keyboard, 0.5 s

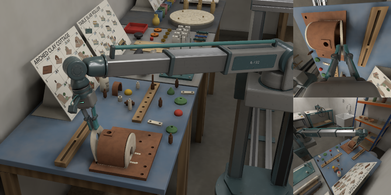R -194 810 1166, 22 97 -8, -95 23 22, 6. Base. Camera 942, 0 51 86, 100 0 0

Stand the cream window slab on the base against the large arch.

> f4 x6
